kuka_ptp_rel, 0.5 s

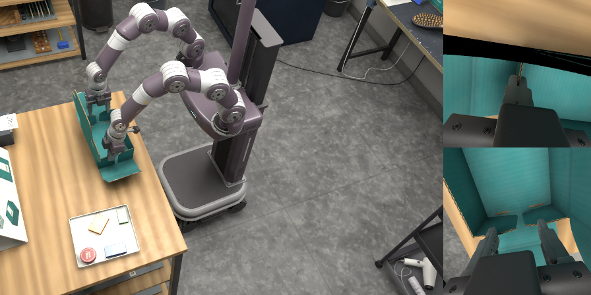R joints -9 30 20 88 -1 39 -79, 497 -122 888, 6 0 -100, 100 -2 6, 63. L joints -12 30 25 87 -5 26 15, 523 102 861, 21 0 -98, -2 -100 0, 2. Torso joints 653. Base. Camera 768 1115 2400, -36 -47 -81, -88 45 13

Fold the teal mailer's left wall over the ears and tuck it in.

R: PTP_REL {A1 0.00, A2 3.86, A3 -1.20, A4 -3.84, A5 1.07, A6 3.15, A7 -1.00}
L: PTP_REL {A1 0.01, A2 0.04, A3 -0.03, A4 -0.05, A5 0.02, A6 0.06, A7 -0.02}
L: GRIP(3.9)
